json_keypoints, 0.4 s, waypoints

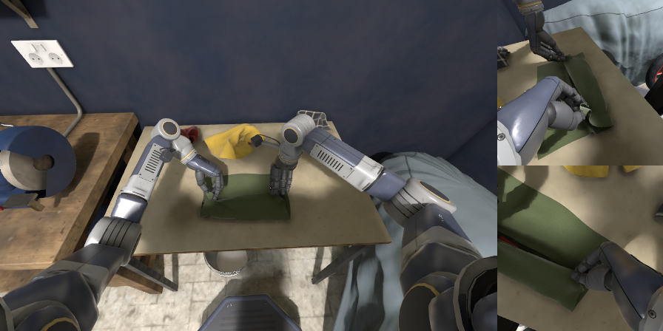R 461 -110 842, -61 13 -78, 79 0 -62, 0, tips 13 48 124, 22 48 125, 4 54 127, -13 47 122, -27 49 109. L 457 98 845, -47 -1 -88, -1 100 0, 0, tips 15 -45 122, 21 -58 127, 4 -51 123, -13 -50 122, -28 -51 109. Base. Head -3 50. Camera 111 -4 1402, 64 -3 -77, -5 -100 0
{"right": {"points": [534.5, -125.8, 935.5, 453.2, -110.4, 848.1, 468.9, -110.4, 835.8], "thumb": [13.0, 47.8, 123.9], "index": [22.0, 47.6, 124.7], "middle": [4.3, 54.0, 127.3], "ring": [-12.6, 47.1, 121.6], "little": [-27.1, 48.7, 109.2]}, "left": {"points": [512.9, 99.1, 951.2, 456.7, 108.4, 845.1, 456.8, 88.4, 845.2], "thumb": [14.9, -45.2, 121.8], "index": [21.1, -58.3, 126.5], "middle": [4.2, -51.0, 123.4], "ring": [-12.5, -49.7, 121.6], "little": [-27.7, -51.4, 108.8]}, "base": [0.0, 0.0, 0.000], "head": [-0.054, 0.872]}

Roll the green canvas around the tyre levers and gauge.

{"right": {"points": [540.4, -128.5, 931.8, 459.5, -111.7, 844.2, 475.3, -111.8, 831.9], "thumb": [17.2, 67.8, 114.6], "index": [20.2, 38.1, 120.8], "middle": [4.9, 42.8, 122.1], "ring": [-12.6, 47.9, 121.5], "little": [-27.5, 49.4, 109.2]}, "left": {"points": [521.7, 101.3, 948.3, 465.4, 110.8, 842.2, 465.5, 90.8, 842.3], "thumb": [16.9, -59.2, 115.8], "index": [20.1, -42.4, 120.5], "middle": [4.3, -49.0, 123.0], "ring": [-12.5, -49.6, 121.6], "little": [-27.6, -50.8, 108.8]}, "base": [-0.5, 0.0, 0.000], "head": [-0.065, 0.870]}
